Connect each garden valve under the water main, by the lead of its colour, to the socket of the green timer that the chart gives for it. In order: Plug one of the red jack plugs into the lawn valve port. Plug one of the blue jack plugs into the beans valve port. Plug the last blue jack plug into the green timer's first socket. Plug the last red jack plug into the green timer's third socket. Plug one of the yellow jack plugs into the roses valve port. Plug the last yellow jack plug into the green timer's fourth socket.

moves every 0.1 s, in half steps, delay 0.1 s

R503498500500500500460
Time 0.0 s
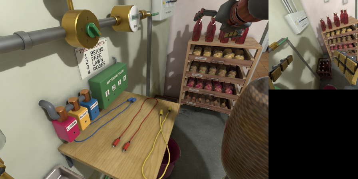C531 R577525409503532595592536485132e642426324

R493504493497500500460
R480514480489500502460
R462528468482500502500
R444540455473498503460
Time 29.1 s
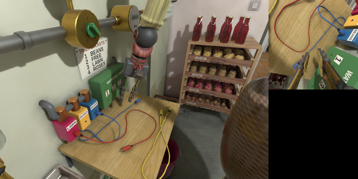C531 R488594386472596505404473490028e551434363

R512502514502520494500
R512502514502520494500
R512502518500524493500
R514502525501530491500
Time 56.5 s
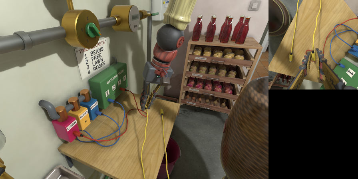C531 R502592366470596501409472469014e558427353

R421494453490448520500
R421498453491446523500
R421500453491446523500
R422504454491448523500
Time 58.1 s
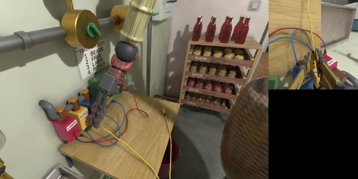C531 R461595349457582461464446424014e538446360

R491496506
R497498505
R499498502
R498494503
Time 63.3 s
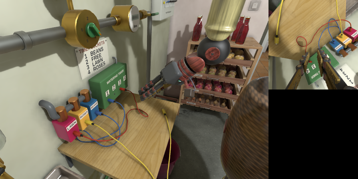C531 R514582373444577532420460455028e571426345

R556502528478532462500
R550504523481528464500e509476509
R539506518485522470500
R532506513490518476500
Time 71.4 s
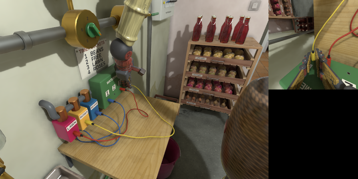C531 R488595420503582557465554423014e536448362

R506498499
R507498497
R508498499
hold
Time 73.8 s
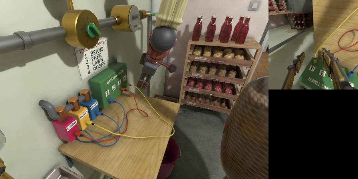C531 R512581404478581554462544419069e559425355

R532484483497494515540
R515490493498498506540
R506496499500500500540
R502498501500500500532
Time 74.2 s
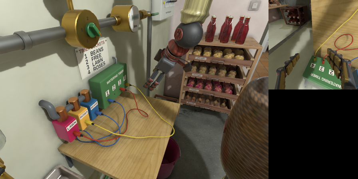C531 R518579401469580552461539416104e563422356

hold
hold
hold
hold
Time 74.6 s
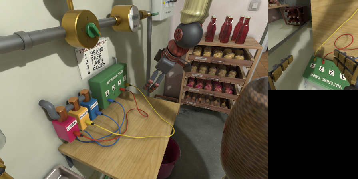C531 R518579401469580552461539416132e563422356

hold
hold
hold
hold
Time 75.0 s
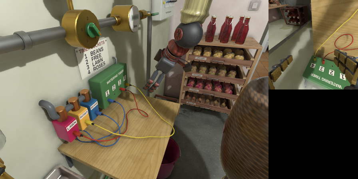C531 R518579401469580552461539416132e563422356

hold
hold
hold
hold
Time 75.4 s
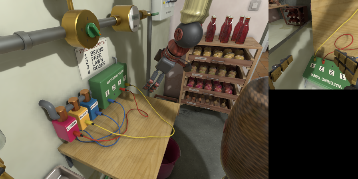C531 R518579401469580552461539416132e563422356

done
